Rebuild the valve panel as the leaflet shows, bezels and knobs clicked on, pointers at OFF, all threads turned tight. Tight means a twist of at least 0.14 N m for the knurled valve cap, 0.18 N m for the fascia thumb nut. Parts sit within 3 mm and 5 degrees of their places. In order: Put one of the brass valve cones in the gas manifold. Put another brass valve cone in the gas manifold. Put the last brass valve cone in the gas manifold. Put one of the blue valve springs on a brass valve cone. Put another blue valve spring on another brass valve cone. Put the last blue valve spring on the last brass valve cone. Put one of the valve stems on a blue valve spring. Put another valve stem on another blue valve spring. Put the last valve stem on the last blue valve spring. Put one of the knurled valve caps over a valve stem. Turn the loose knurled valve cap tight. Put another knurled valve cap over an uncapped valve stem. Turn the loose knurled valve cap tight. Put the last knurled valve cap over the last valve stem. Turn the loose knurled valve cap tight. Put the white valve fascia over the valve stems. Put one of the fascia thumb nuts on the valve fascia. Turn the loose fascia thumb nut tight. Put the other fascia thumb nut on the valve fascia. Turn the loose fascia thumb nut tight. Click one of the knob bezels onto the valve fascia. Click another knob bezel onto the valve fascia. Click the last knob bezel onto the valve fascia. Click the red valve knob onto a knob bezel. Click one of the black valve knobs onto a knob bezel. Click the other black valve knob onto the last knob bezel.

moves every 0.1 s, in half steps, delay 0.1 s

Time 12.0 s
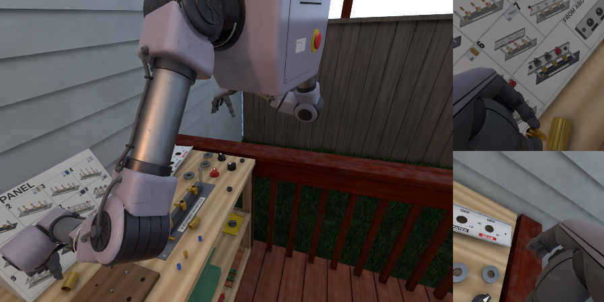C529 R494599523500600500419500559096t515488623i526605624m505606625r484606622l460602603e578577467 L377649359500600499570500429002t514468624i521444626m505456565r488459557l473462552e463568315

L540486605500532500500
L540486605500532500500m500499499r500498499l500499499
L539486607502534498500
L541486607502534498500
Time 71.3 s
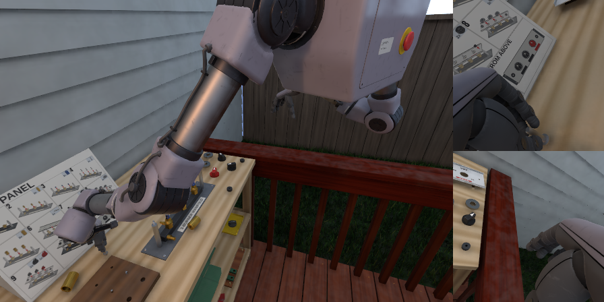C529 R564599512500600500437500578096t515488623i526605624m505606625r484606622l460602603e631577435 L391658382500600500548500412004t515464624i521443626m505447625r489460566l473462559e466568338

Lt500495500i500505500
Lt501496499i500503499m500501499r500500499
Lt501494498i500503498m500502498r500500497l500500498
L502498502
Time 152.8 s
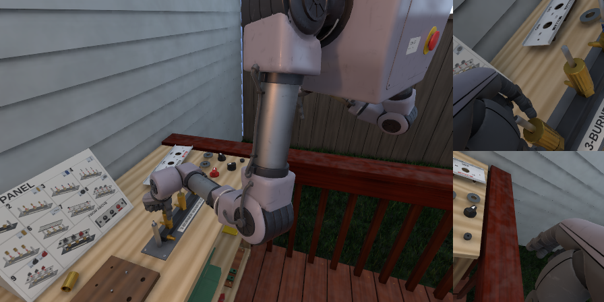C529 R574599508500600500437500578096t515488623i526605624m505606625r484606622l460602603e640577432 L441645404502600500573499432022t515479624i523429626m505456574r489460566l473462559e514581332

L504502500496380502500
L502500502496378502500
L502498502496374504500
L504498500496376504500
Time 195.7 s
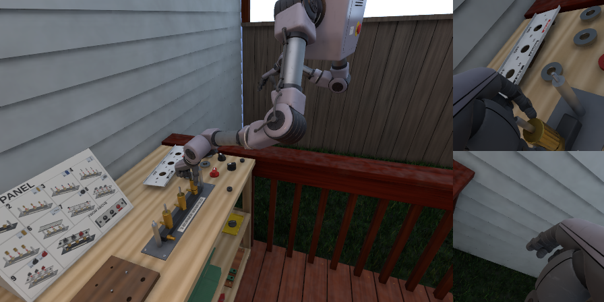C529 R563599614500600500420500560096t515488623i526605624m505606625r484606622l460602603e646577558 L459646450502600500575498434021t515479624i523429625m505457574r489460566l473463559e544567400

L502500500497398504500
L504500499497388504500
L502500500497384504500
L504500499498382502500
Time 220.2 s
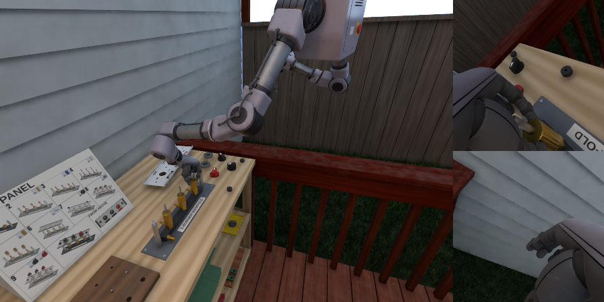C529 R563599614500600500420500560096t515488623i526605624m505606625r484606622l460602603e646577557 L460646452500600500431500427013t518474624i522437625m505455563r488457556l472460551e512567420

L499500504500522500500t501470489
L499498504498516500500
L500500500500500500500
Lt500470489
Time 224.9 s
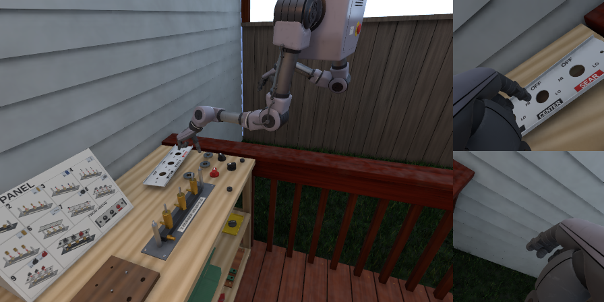C529 R563599615500600500420500560096t515488623i526605624m505606625r484606622l460602603e646577557 L449639505500600500597500477068t515510623i526397625m505457574r489460566l473463559e544582461

hold
hold
B501500500
B509502500
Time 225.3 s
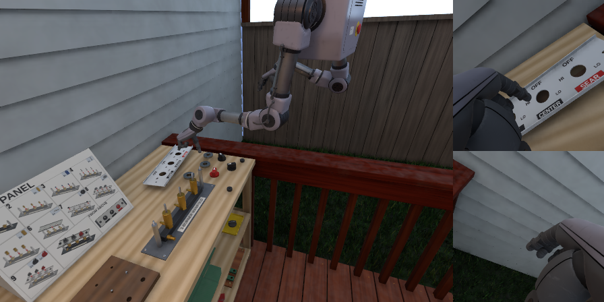C529 R563599614500600500420500560096t515488623i526605624m505606625r484606622l460602603e646577558 L449639505500600500597500477068t515510623i526397625m505457574r489460566l473463559e544582460

B523506500
B538511500
B550514500
B552515501
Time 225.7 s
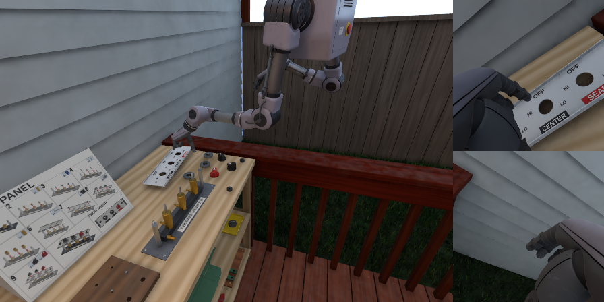C529 R550599619500600500420500560096t515488623i526605624m505606625r484606622l460602603e633577562 L436639510500600500597500477068t515510623i526397625m505457574r489460566l473463559e531582465

B548513501
B537510500
B521506500
hold
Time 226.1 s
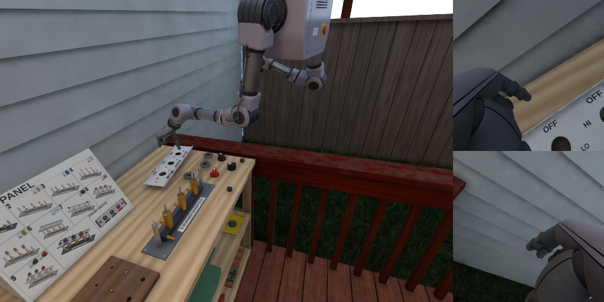C529 R534599626500600500420500559096t515488623i526605624m505606625r484606622l460602603e618577569 L420639516500600500597500477068t515510623i526397625m505457574r489460566l473463559e515582471

hold
hold
hold
L498498502
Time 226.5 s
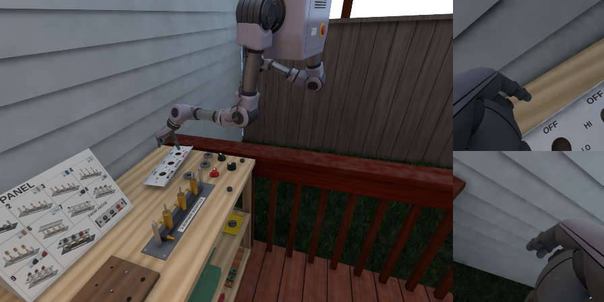C529 R535599625500600500420500559096t515488623i526605624m505606625r484606622l460602603e618577568 L421639515500600500597500477068t515510623i526397625m505457574r489460566l473463559e516582471

hold
hold
L500504500
L500526500
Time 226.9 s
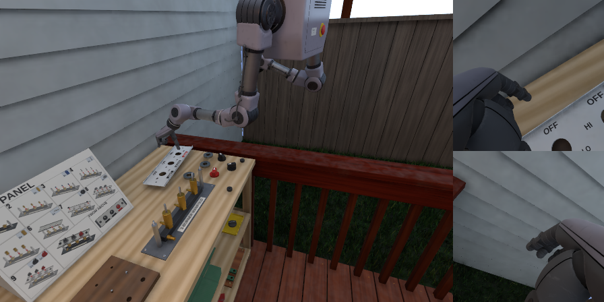C529 R535599625500600500420500559096t515488623i526605624m505606625r484606622l460602603e618577568 L421639515500600500597500477068t515510623i526397625m505457574r489460566l473463559e516582471

L500548502
L498560502
L498556500
L500534500
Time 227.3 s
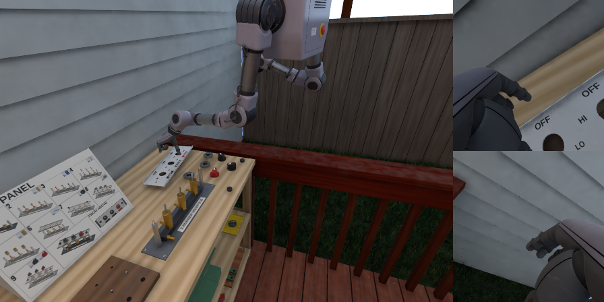C529 R535599625500600500420500559096t515488623i526605624m505606625r484606622l460602603e618577568 L421649515501600500597500477068t515510623i526397625m505457574r489460566l473463559e514582472

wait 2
L500500500
Li500499500
Lt500504499i501494498m500498505r500500501
Lt500512495i502485493m500486525r500499513l500501507
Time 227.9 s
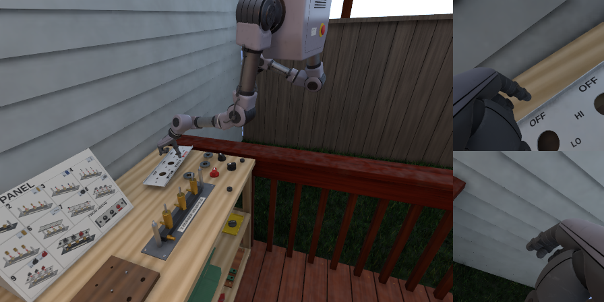C529 R535599625500600500420500559096t515488623i526605624m505606625r484606622l460602603e618577568 L421651516500600500597500477070t515511623i526395625m505457575r489460566l473463559e513582472

Lt500520489i502479487m500451539r499475541l499491531
Lt501521486i503478483m500428528r494429542l491455544
Lt501515490m500433506r493413518l484420520
Lt500514491i501492491m500462494r495442497l485428493
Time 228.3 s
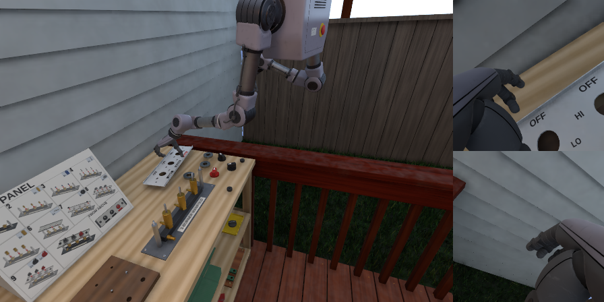C529 R535599625500600500420500559096t515488623i526605624m505606625r484606622l460602603e618577568 L421651516500600500597500477096t517524617i529371608m505387614r484395614l464417606e513582472

Lm500480492r497473489
Lt499506494r499490494
Lt500502496l498494492
hold
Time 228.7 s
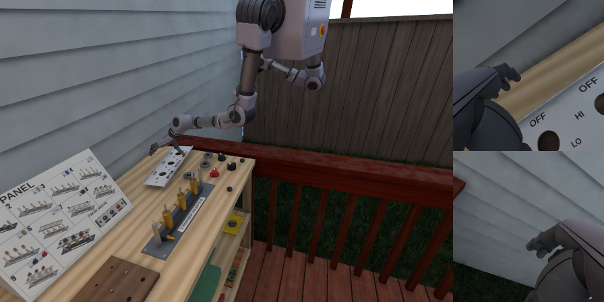C529 R535599625500600500420500559096t515488623i526605624m505606625r484606622l460602603e618577568 L421651516500600500597500477096t516537608i529368605m505367606r481368603l456378586e513582472

hold
L502518500t499498502i500502503m500503503r500503503l500502503
L502536498t499495504i499506506m500507506r501506506l501505507
L502544498t499493507i499509508m500509508r501509508l502508510
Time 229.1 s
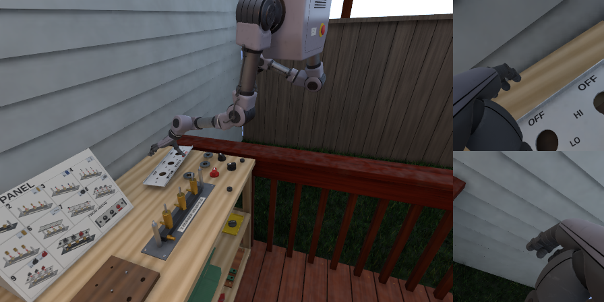C529 R535599625500600500420500559096t515488623i526605624m505606625r484606622l460602603e618577568 L421654516500600500597500477096t515536608i529369606m505369607r481369604l455376584e513582472

L500538498t500490507i499510508m500510508r501510508l502509510
L500534500t500494505i499506504m500505504r501506504l501505505
L502532500t500496503i499505504m500505504r501505504l501504503
L502520500
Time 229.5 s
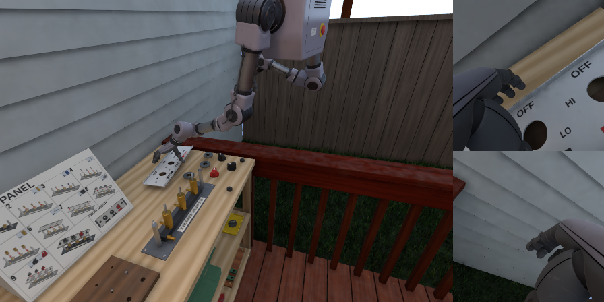C529 R535599625500600500420500559096t515488623i526605624m505606625r484606622l460602603e618577568 L421662515500600500597500477096t515525617i528380615m505379616r482380613l458386594e510581474

L500508500i500501500m500501500l500501501
L498500500t500490505i500506503m500504501
Lt500501499i500501500m500501500
Lt500506497i499506504m500505505
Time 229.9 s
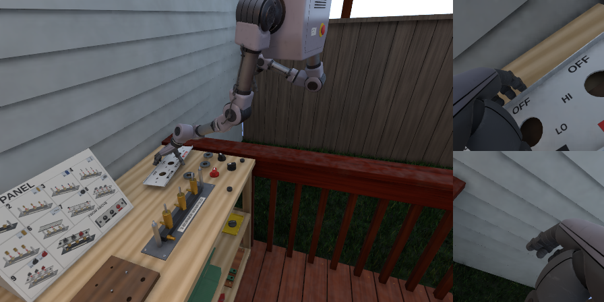C529 R535599625500600500420500559096t515488623i526605624m505606625r484606622l460602603e618577568 L421663515500600500597500477096t515520620i527385618m505383618r483382615l458387595e509581474

Lt501500500i499512505m500511504
Lt502486506i498515505m500515503
Lt502482506i499512504m500515502
Lt503476506i499506503m500513502
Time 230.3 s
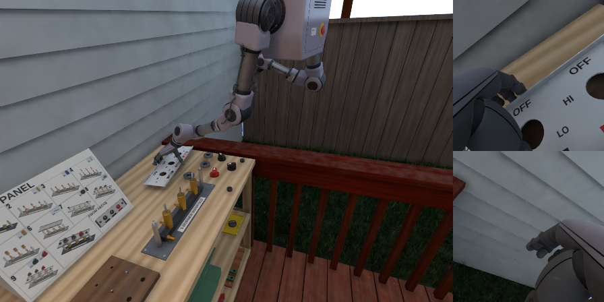C529 R534599625500600500420500559096t515488623i526605624m505606625r484606622l460602603e618577568 L421663515500600500597500477096t516519620i526394622m505395622r483382615l458387595e509581474

Lt503470506i499514503m500513502
Lt503465505i498516502m500513501
Lt503465505i498516503m500514501
Lt502466505
Li498517503m500515501
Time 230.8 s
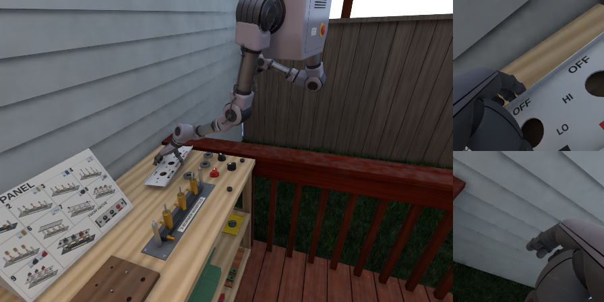C529 R535599625500600500420500559096t515488623i526605624m505606625r484606622l460602603e618577568 L421663515500600500597500477096t518514622i526394622m505394622r483382615l458387595e510581474

Lt501468505
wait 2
L500498500
L500494500
L500490500
L498486502
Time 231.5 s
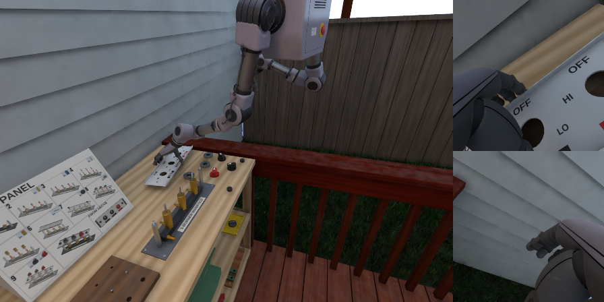C529 R535599625500600500420500559096t515488623i526605624m505606625r484606622l460602603e618577568 L422663515500600500597500477096t518514622i526394622m505394622r483382615l458387595e510581474

L498482502
L500478500
L503468490500502500500
L507460479500508500500
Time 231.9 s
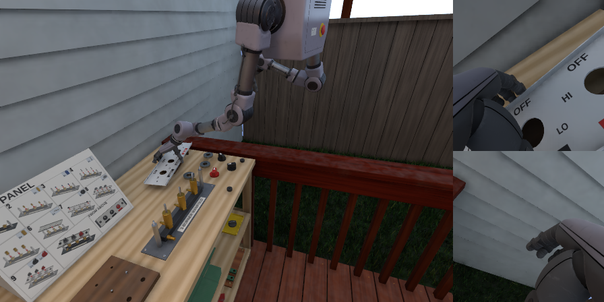C529 R535599625500600500420500559096t515488623i526605624m505606625r484606622l460602603e618577568 L422658515500600500597500477096t518514622i526394622m505394623r483382615l458387595e512582472

L517452454500512500500
L528450433500516500500
L535450420498518500500
L535452420500520500500
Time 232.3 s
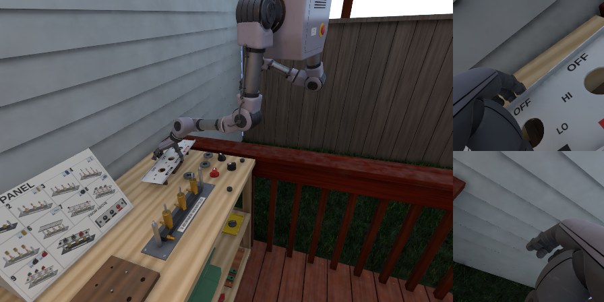C529 R535599625500600500420500559096t515488623i526605624m505606625r484606622l460602603e618577568 L427649503500600500594500467096t518514622i526393622m505394623r483382615l458387595e520583459

L534448418500520500500
L532450416500520500500
L532450418500518500500
L534450418500518500500
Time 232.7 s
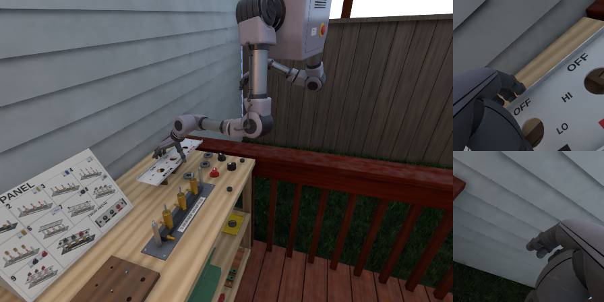C529 R535599625500600500420500559096t515488623i526605624m505606625r484606622l460602603e618577569 L434639486499600500589500454096t518514622i526393622m505394623r483382615l458387595e526580436

L534450418500518498500
L531452424500518498500
L525458437500516500500
L521470452500512500500
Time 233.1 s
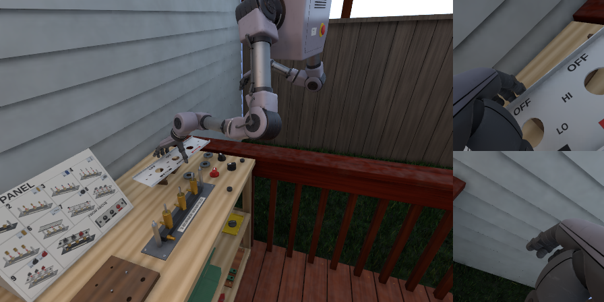C529 R535599625500600500420500559096t515488623i526605624m505606625r484606622l460602603e618577569 L441629471500600500582500443096t518514622i526393622m505394623r483382615l458387595e525566409

L512484475
hold
hold
hold
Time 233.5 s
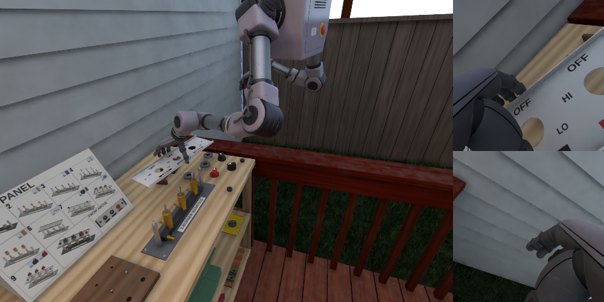C529 R535599625500600500420500559096t515488623i526605624m505606625r484606622l460602603e618577568 L442628468500600500581500441096t518514622i526393622m505394623r483382615l458387595e523561403

B500500501
B499503510
B498507527
B498512546
